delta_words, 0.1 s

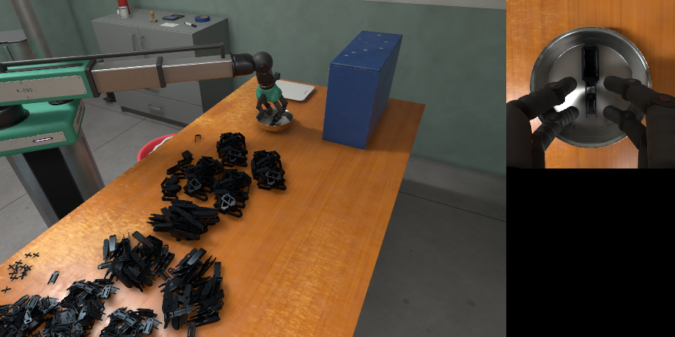R 57 635 1188, 17 94 30, 88 -1 -48, 27, tips 18 -21 147, 18 22 147, -18 22 147, -18 -22 147. Camera 698, -2 61 79, 100 4 0

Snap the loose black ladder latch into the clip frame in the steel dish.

R down 25 tipaway 0 open 1i500501500m500501500r500499500
